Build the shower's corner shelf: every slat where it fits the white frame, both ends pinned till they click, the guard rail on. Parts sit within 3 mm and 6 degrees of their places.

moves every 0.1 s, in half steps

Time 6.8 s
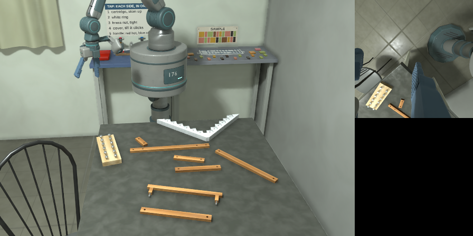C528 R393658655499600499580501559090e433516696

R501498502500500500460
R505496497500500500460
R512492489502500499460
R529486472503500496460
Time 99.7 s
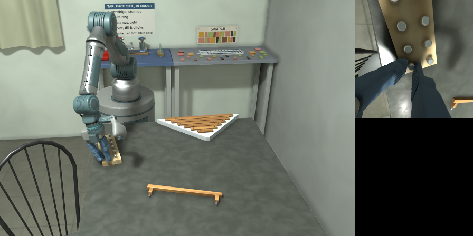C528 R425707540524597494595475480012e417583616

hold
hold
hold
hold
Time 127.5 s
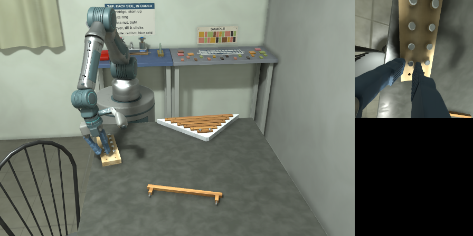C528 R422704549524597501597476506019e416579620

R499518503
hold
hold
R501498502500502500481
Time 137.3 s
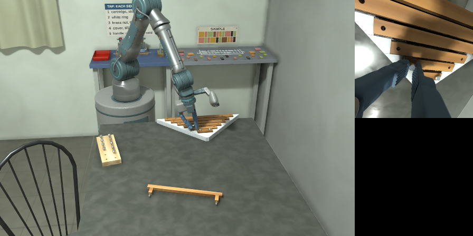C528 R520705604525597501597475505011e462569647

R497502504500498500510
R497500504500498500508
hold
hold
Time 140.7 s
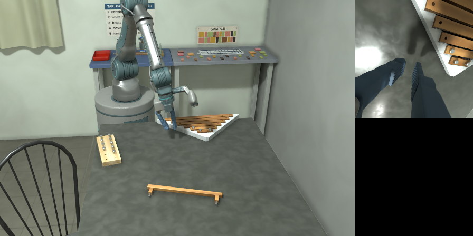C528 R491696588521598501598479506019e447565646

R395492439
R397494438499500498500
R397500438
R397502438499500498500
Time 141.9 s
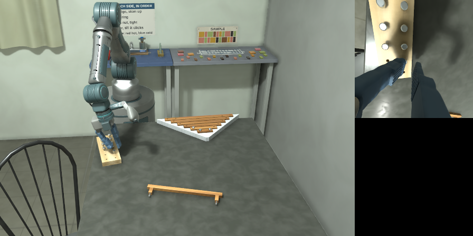C528 R433699553525597501597475506019e421575625

R485498492
hold
R501498502
hold
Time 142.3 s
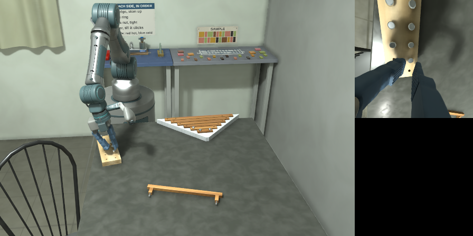C528 R431699551525597501597475505019e420575624

hold
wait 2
R504496503
hold
hold
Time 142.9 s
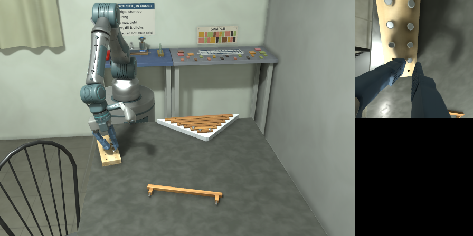C528 R431699551525597500597475505019e421575624

hold
R502506504
R503516505
R504530504
R504536504
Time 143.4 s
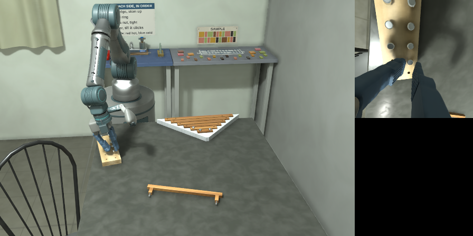C528 R431702552525597500597475505019e421576623

R502530504
R499516503
R497504504
hold
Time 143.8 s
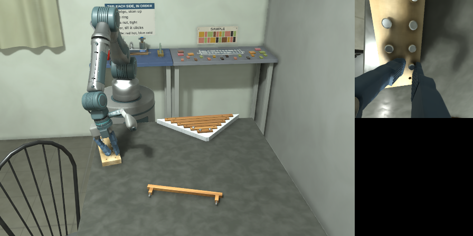C528 R431707552525597500597475505019e420578620

hold
R501498502500500500481
hold
hold
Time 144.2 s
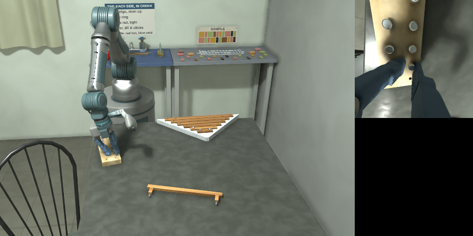C528 R431707552525597501597475505014e420578620

hold
hold
hold
hold
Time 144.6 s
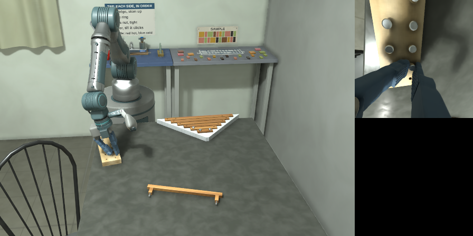C528 R431707552525597501597475505011e420579620

hold
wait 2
R501492502
R501482502
R502466504
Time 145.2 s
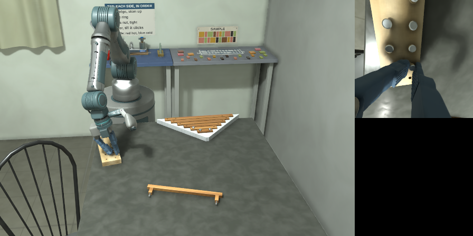C528 R431706552525597500597475505011e420578621

R504456504
R517450512
R534454519500502500500
R561464532500504500500
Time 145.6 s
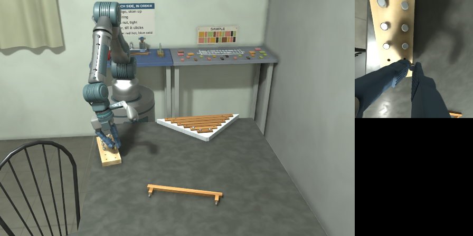C528 R433698553525597500597475505011e422573626

R584476543500506500500
R600486553500506500500
R606488554500506500500
R608490555500508500500
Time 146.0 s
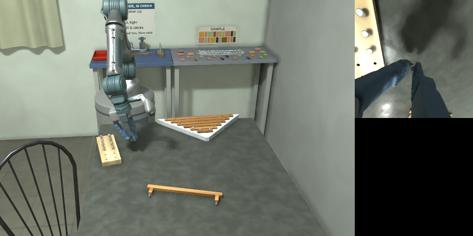C528 R453694562524597499597476501011e431568634

R609490557500508500500
R609490557500508500500
R609492557500506500500
R609494557500506500500
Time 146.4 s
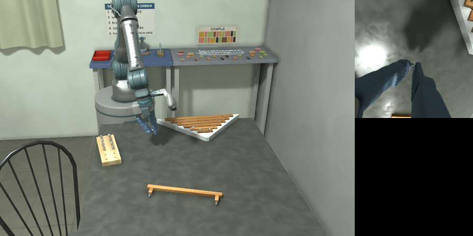C528 R475693573523597498597477495011e439565641

R608496555500506500500
R608496555502508499500
R608500555502508499500
R610504554500506500500
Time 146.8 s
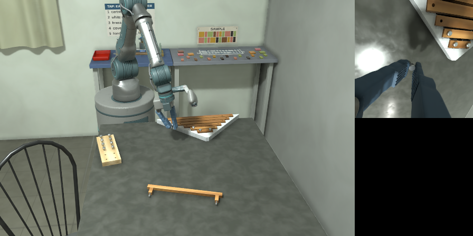C528 R497692584522598497597478490011e448565646

R610506554500506500500
R608506555500506500500
R608506555501508497500
R608504555501508497500
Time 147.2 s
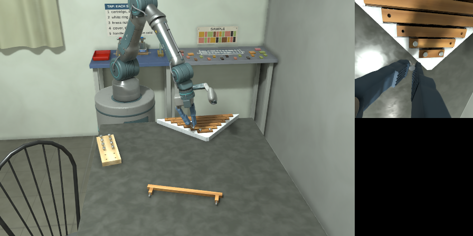C528 R519694595521598496597479485011e459567649

R606504554500508500500
R597504550500506500500
R584504543500504500500
R560502530502504499500
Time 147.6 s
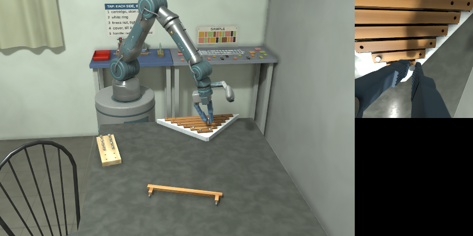C528 R539696605520598495596479481011e469570652

R539500519
R516498510
R504498504
hold
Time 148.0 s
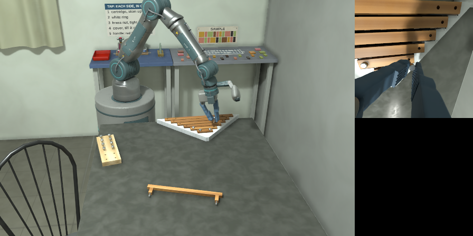C528 R545696608520598496596479480011e472571653

hold
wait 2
R495496498
hold
hold
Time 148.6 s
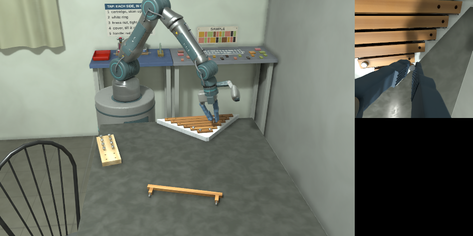C528 R544696607520598496596479480011e472571653

hold
R498498501
R498502501498500496500
R498506501498500492500
R498510501499500489500
R500510500499500489500
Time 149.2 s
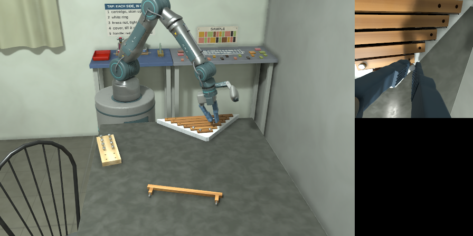C528 R544697607524597495595476480011e471571652

R500510500499500489500
R500508500497500490500
R498508501
R498508501
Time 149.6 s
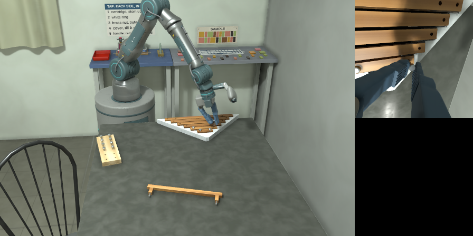C528 R545700607530595494593469480011e471571652

R498510501
R497510499
R497506499
hold
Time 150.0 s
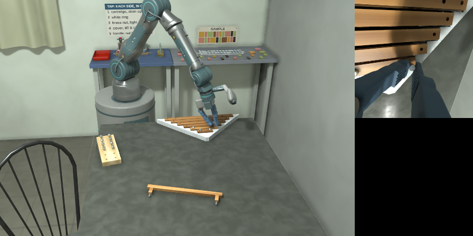C528 R545702607530595494593469480011e472572651

hold
hold
R498504501
R498510501
R496514502
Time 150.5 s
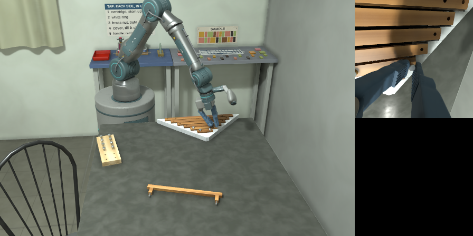C528 R545703607530595494593469480011e473573650

R496512502
R496508502
R496502502500500500510
R496502502500500500508
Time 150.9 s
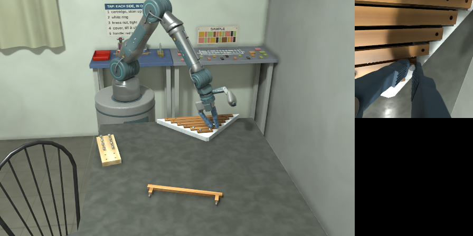C528 R545705607531595493593469480011e474573650

hold
hold
hold
hold
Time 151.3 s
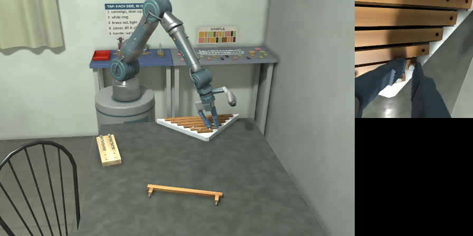C528 R545704607530595494593469480018e474573650

R498488501501500502500
R496474502501500506500
R496466502502500508500
R495468503501500511500
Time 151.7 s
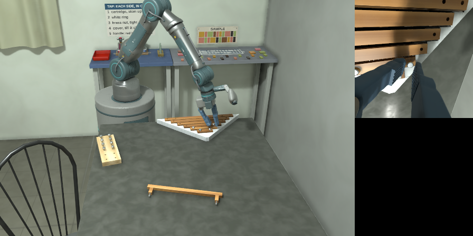C528 R544701607527596494594473480019e472572651

R490478503501500511500
R487484502501500511500
R483494502503500510500
R485500501502500508500
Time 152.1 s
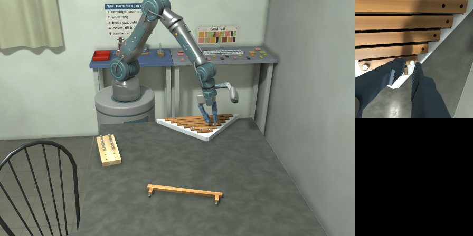C528 R543698608520598496596480480019e472572652

R490510503
R496514502
R499518503
R500516500
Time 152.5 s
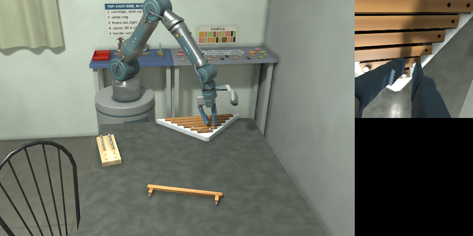C528 R542701608518598496596482479019e474573651

R499516503
R498520501
R496522502
R495516503
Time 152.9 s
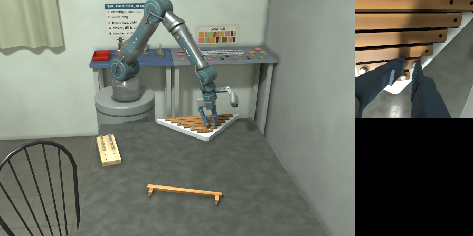C528 R542703607518598496596481479019e475574650

R493514504
hold
hold
R493506504
R490496503
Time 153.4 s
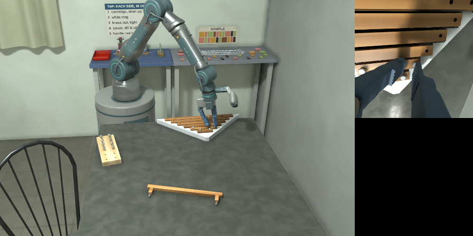C528 R542703607519598496596481479019e475574650

R476484496
R459472489500498500500
R436468476499496498500
R416474466500494500500
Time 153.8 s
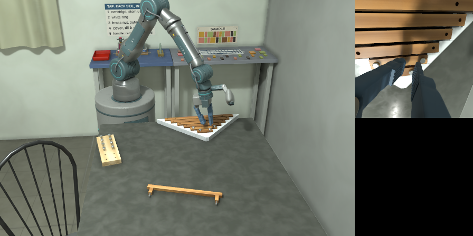C528 R535699605519598496596481481019e469571651

R401482458500494500500
R393488457499494498500
R389492457499494498500
R390492455499494498500
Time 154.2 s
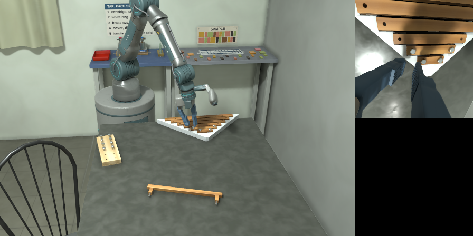C528 R518697598520598496597480484019e458566650

R390490455500494500500
R390492455500492500500
R390492455500492500500
R391494456500494500500
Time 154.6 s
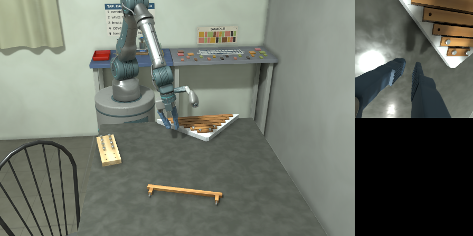C528 R493696588521598498597478490019e447564647

R391496456498494501500
R391498456497494499500
R390502455499494498500
R390504455500494500500
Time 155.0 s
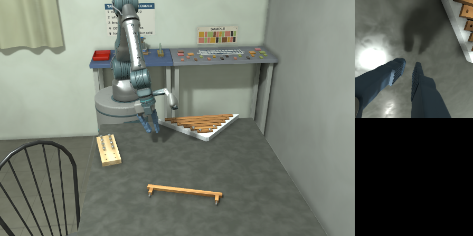C528 R471695579523597498597477494019e438564643

R390504455500494500500
R391504456500494500500
R391506456500494500500
R393506456498492501500
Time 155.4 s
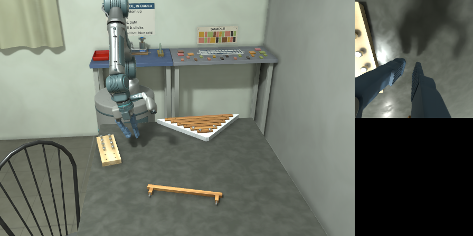C528 R452696571524597499597476498019e429567637

R393506456498492501500
R393504457500494500500
R402504460500496500500
R416504466500496500500
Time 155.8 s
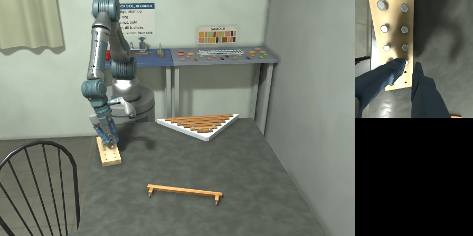C528 R427698561525597500597475503019e419571630

R442502478498496501500
R464500487
R485500496
R495498498501500502500
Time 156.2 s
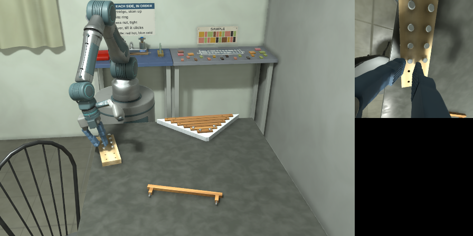C528 R419699557525597500597475505019e415573627

hold
hold
hold
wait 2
R504498504
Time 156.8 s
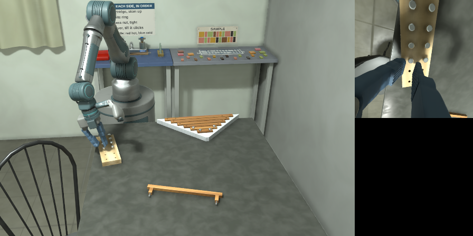C528 R418699557525597501597475505019e415574627

hold
hold
hold
R501506502
R504516503
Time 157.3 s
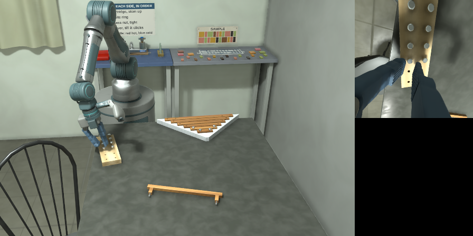C528 R419699557525597500597475505019e415574627

R505528502
R505534502
R502530504
R500518504
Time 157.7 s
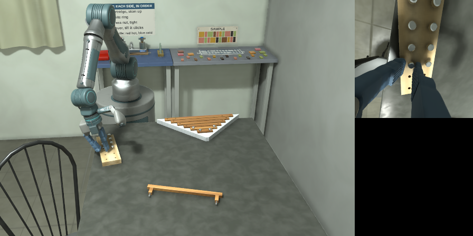C528 R420706557525597501597475505019e415576623

hold
hold
R501498502
R501498502500500500481
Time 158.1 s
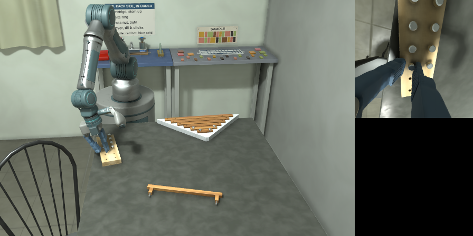C528 R419707558525597500597475505019e415577623

hold
hold
hold
hold
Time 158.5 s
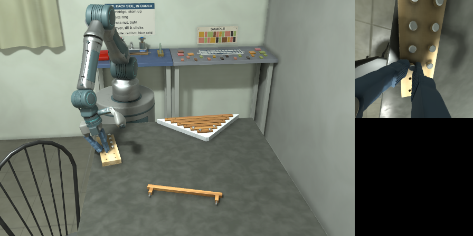C528 R420707557525597501597475505011e415577623

hold
hold
hold
R501492502
R501484502
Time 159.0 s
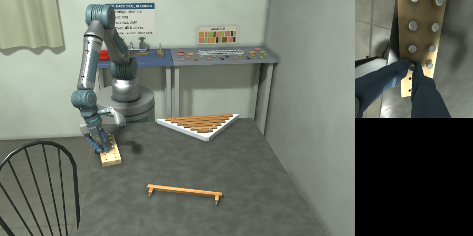C528 R420707557525597501597475505011e415577623

R501470502
R502458504
R512452510
R527452518
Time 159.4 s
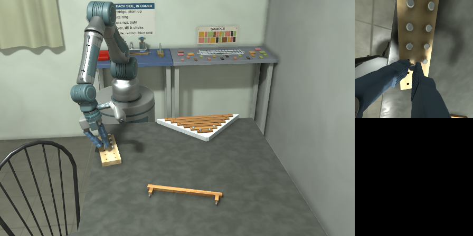C528 R420700558525597500597475505011e416573627

R551462530
R571472543
R587484553499500503500
R594488558
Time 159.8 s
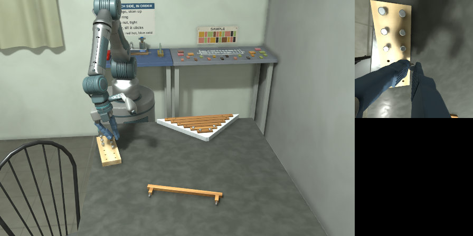C528 R433694565524597500597476505011e422568635

R599490560
R599490560
R599490560
R600492561500498500500
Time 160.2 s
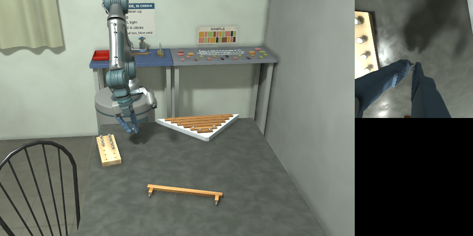C528 R453693577523597500597477505011e430563644

R600494561
R600498561500500500500
R599502560
R601504559500500500500
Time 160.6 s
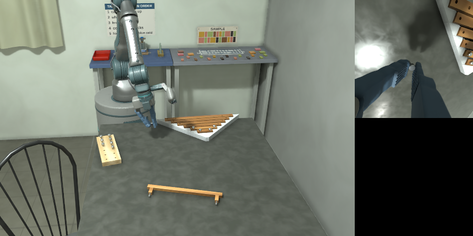C528 R473693588522598500597478505011e438561651

R599506560
R599506560
R599508560502500499500
R599506558
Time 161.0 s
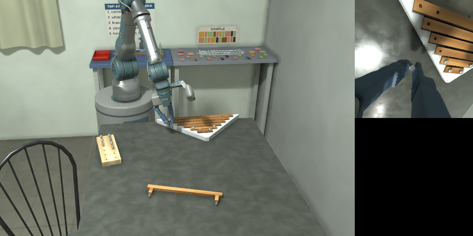C528 R493695600521598500598479505011e446561654

R590506551500500500500
R576504545
R555504533
R535500520502500499500
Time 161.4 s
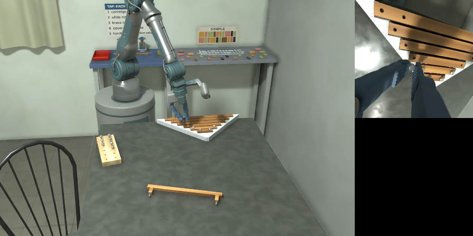C528 R509696609520598500598480505011e453562656

R515498508
R504498503
hold
hold
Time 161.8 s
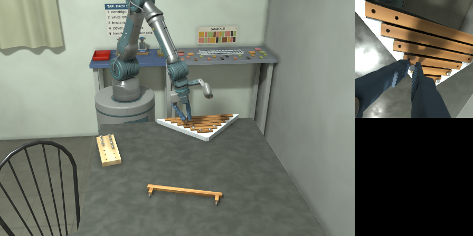C528 R511696610521598501598479505011e454563656

hold
hold
hold
R497498499
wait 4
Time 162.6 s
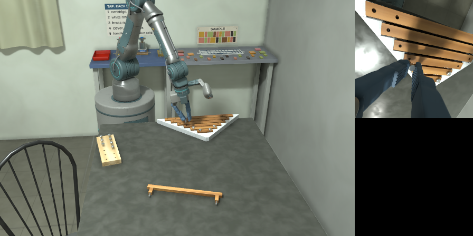C528 R511696610521598501598479505011e454563656

R498502501500500496500
R499506503500500491500
R498510501501500488500
R501510502502500490500
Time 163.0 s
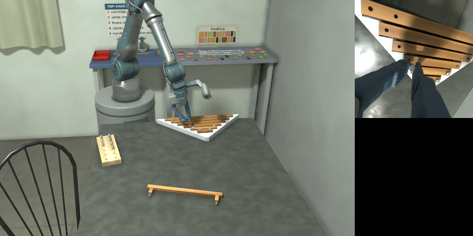C528 R511698610526597501596474505011e454563655

R502510499502500490500
R501510502502500490500
R498510501
R498508501
